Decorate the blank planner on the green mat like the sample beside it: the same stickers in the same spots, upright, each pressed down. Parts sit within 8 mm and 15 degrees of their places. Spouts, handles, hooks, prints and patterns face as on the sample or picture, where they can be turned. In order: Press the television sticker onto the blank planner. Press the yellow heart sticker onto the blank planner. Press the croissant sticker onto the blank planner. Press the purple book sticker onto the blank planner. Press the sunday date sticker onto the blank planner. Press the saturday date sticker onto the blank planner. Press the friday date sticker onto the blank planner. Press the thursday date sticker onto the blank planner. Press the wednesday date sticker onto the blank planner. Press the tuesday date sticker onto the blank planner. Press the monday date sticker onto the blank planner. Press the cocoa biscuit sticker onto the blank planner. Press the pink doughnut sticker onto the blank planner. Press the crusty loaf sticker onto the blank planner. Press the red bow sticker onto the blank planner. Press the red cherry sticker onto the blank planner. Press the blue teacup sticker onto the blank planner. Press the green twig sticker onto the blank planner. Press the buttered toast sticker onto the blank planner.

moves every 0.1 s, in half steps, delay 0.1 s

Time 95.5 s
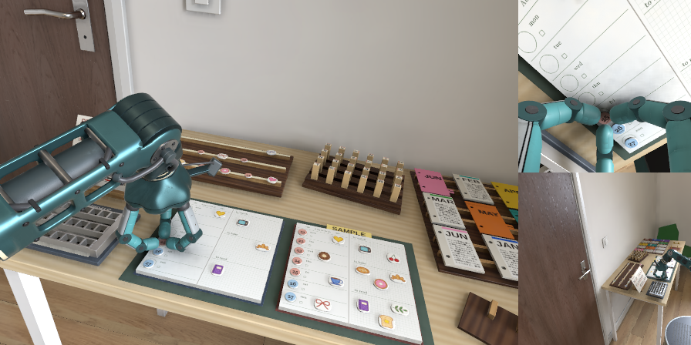C531 R471601356500600500512500401011t500487636i512507636m488507636e431550288

Rt500502498i497498497m504498497
Rt500503497i495497496m505497496
hold
hold
R500490500
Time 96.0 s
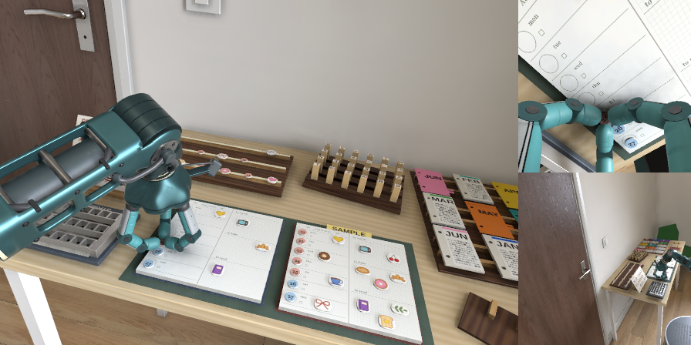C531 R470601356500600499512499401010t500487636i511507636m488507636e431550288

R500478500
R501470501500508500500
R501472504500518500500
R501486504500524500500
R501500504500526500500
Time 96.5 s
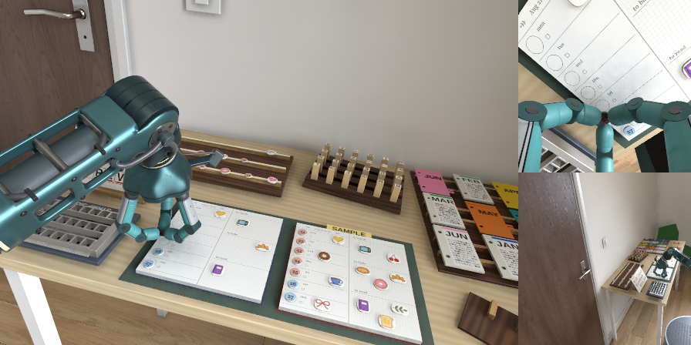C531 R471595356500600499503499400010t500487636i511507636m488507636e431550288

R503504503500520500500
R501502501500512500500
R500502500500506500500
hold
hold
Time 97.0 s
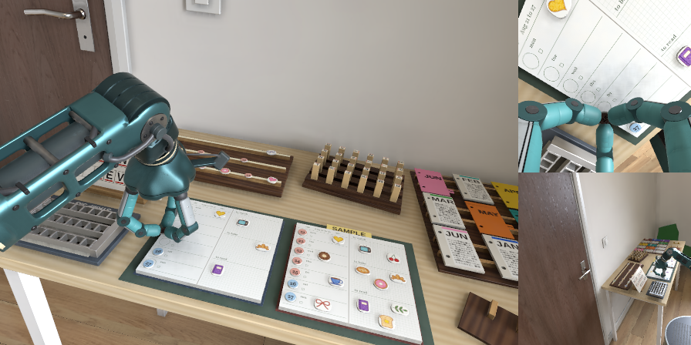C531 R471596357500600499490499401010t500487636i511507636m488507636e431550287

hold
R500512500500490500500
R500522500500480500500
R501522501501482499500
R500516500500488500500
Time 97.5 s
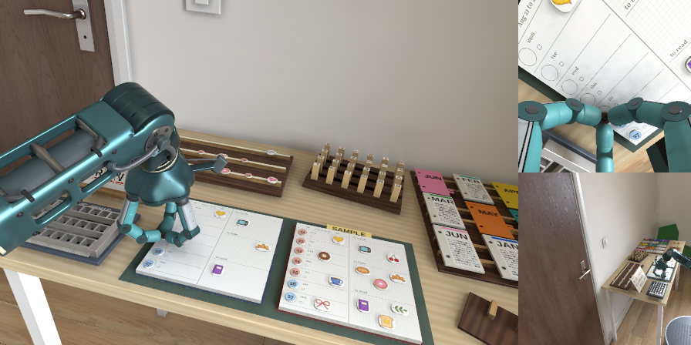C531 R471600357500600500501500400010t500487636i511507636m488507636e431550287

R500510500
Rt500502499i497498498m504498498
R500502500t500501499i499499499m501499499
R500500500t500499500i501500500m499500500
Rt500498500i501501500m499501500
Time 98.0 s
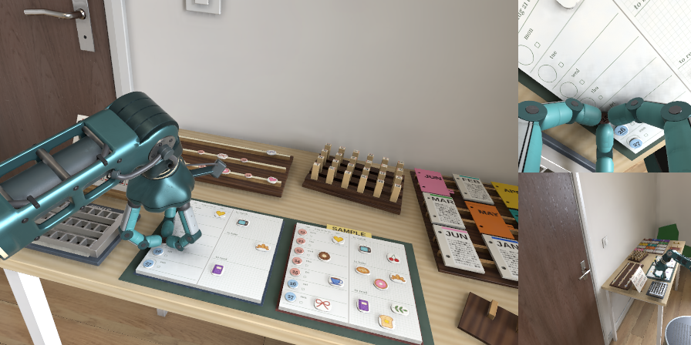C531 R471601357500600499502499400011t500486635i512507636m488507636e431550288

Rt500497500i502501500m498501500
Ri503502500m498501500
Rt500498500m498501500
Rt500499501i502501501
Rt500499501
hold
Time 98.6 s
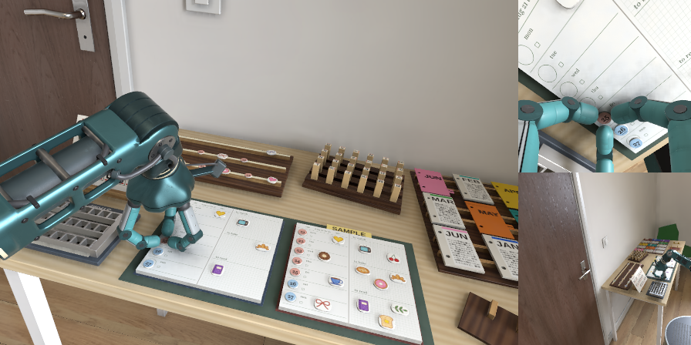C531 R471601357500600499502499400018t500483636i515509636m485509636e431550288

hold
R500494500t500505500i496498500m504498500
R500488500
R500490500t500505500i495497500
R500494500t500501500i498499500
R500498500t500504497i493496495m506496496
Rt500502500i498499500m501499501
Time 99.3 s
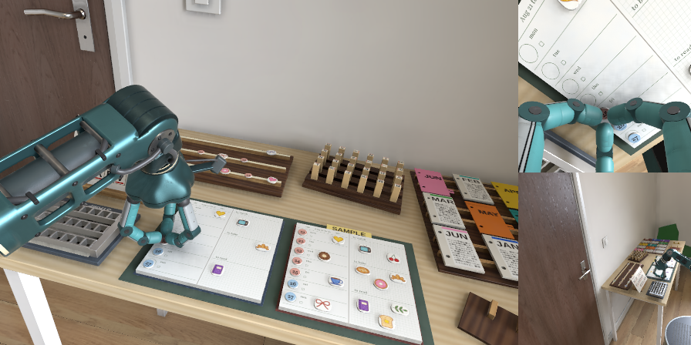C531 R471599357500600499502499400008t500488636i510506637m489506636e431550288

R500504500t500502499i497498498m502499499
R500508500t500506497i492496495m507496495
R500510500t500501500i499499500m501499500
R499510499t500499502i502501502m500500502
Rm499501502
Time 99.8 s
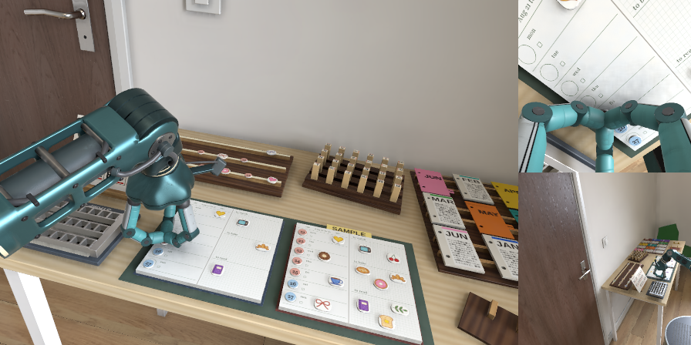C531 R471600357500600499502499400000t500491635i507504635m492504635e431550288

hold
Rt500499501
Rt500498501
R500502500m499501501
R500500500
R500496500
R500488500m499501502
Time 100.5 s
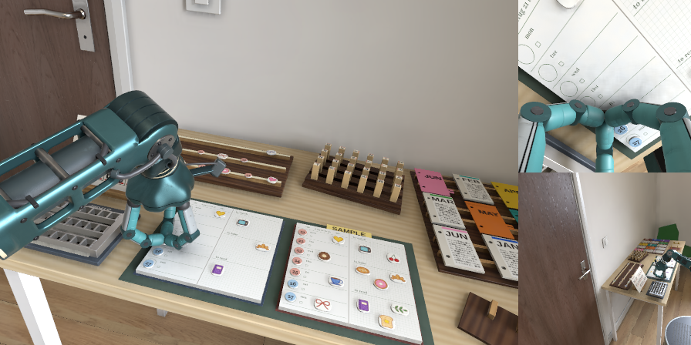C531 R471600357500600499502499400003t500490636i508505636m492505636e431550288

R500482500t500497500i503502500m497502500
R500476497500494500500t500496500i504502500m496502500
R499474493500486500500
R497476489500480500500
R497482486500476500500
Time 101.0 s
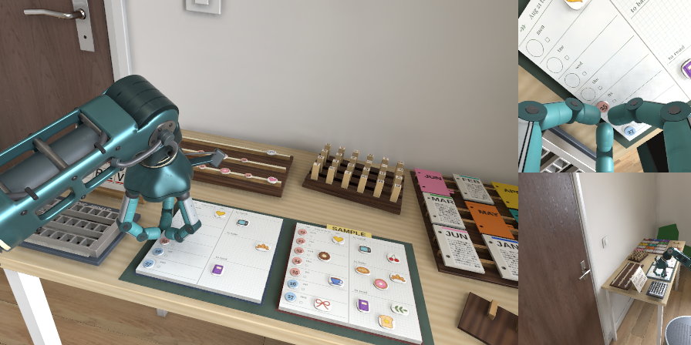C531 R471594355500600500511500401012t500485637i512507636m488507637e431550288

R499496484500474500500
R497508483500474500500
R497512486500476500500
R497512489499480501500
R500508492499486501500
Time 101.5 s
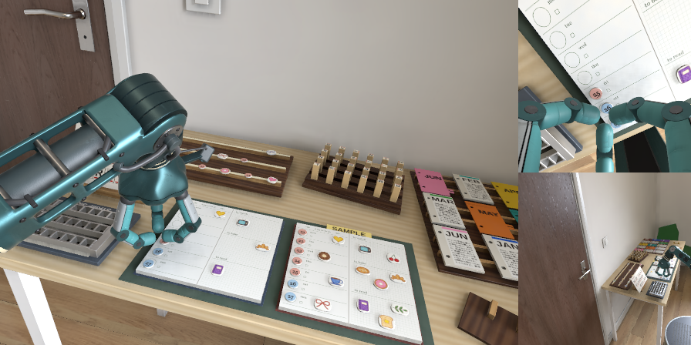C531 R470595352501600500532500405012t500485637i512507636m487507637e430550289

R500504494500492500500
R500502497500496500500
hold
hold
R500506500t500502500i498499500m502499500
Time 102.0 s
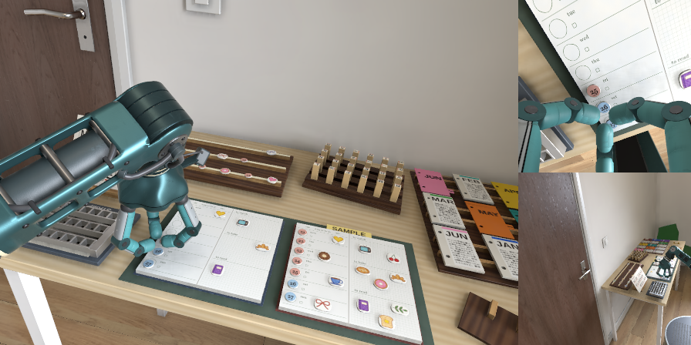C531 R470596351500600500537500407012t500485637i512507636m487507637e430550289

R500512500t500504498i495497497m505497497
R500514500t500502500i498499500m502499500
R500512500t500502499i497499499m503498498
R500510500t500506496i492496495m508495494
R500510500t500501500i499500500m501499500
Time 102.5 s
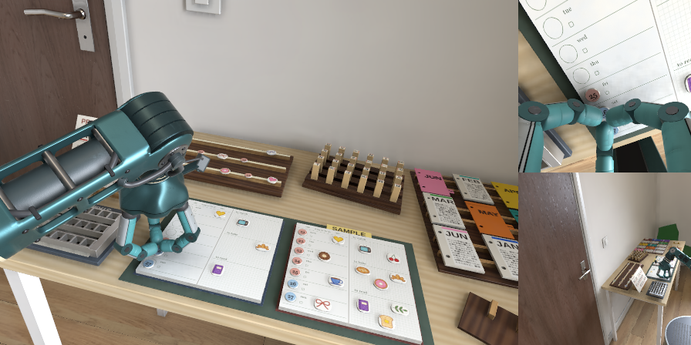C531 R470599351500600500537500407002t500490635i508504635m492505634e430550289

R500510500t500504498i494497496m506497496
R500508500t500499502i501501502m499500502
Rt500501500i497498499m503498499
R500502500t500499502i501501502m499500502
hold
hold
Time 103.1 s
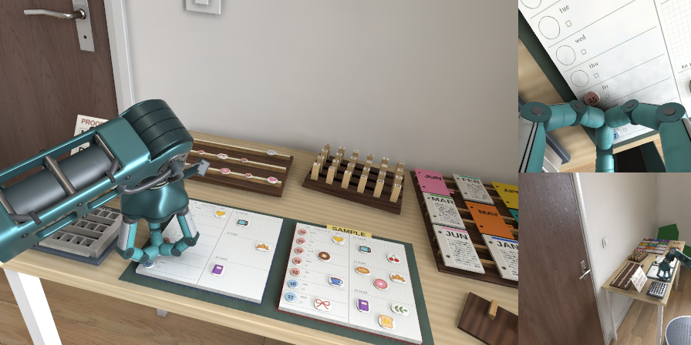C531 R470600351500600500537500407001t500491635i508504636m492505636e430550288

R500500500t500499501m499501501
R500496500i501501501
R499490501t500499501
R500482503t500497500i503502500m497502500
R511476520t500492500i507504500m493504500
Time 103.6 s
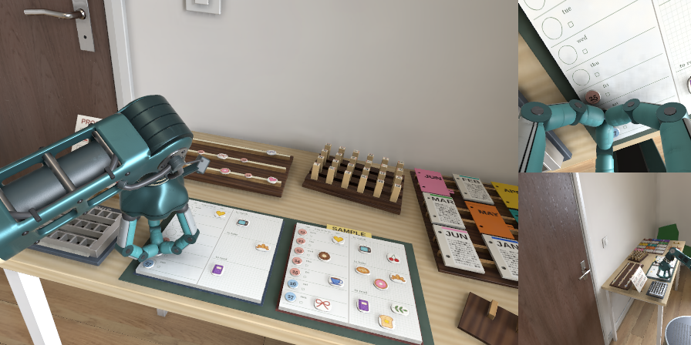C531 R470598351500600500537500407007t500488637i510506637m490506636e430550289

R526472542500502500500t500492500m493504500
R538474566500504500500i505503500
R548478582500504500500
R554482590500504500500
R556484594501504501500
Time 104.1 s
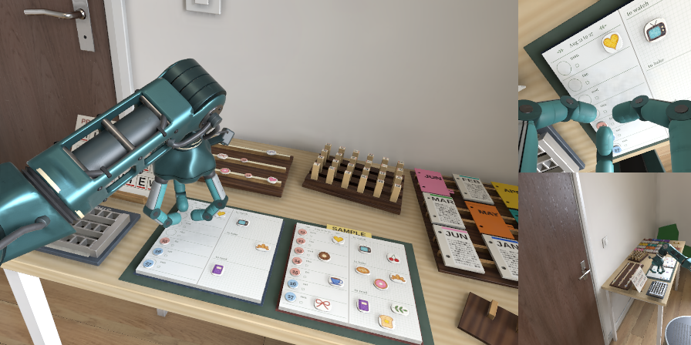C531 R482591372500600499534499406020t500481637i516509637m484509637e445550304

R554490596501504501500
R554496593501504499500
R556500594501504499500
R554502593501504499500
R548504582501504499500
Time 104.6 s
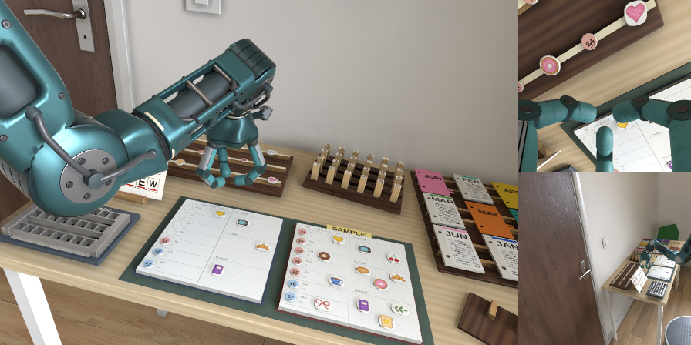C531 R496591395500600499531499405021t500481637i516509637m484509637e462542327

R540508568
R526508545501502499500
R514504525
R507500510
R503500503
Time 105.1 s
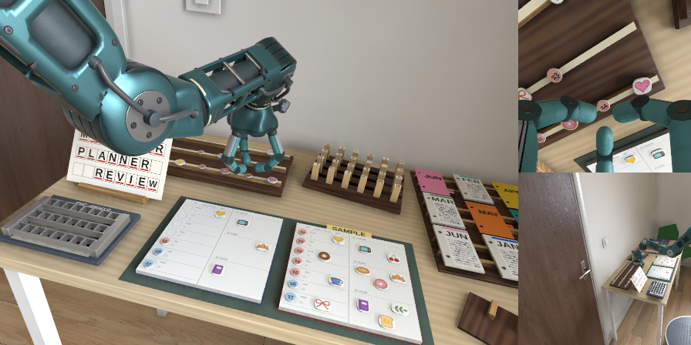C531 R503592406500600499529499404021t500481637i516509637m484509637e468534337

R500500500
hold
R500504500501500501500
R500518500501500504500
R500530500501500504500
R500524500
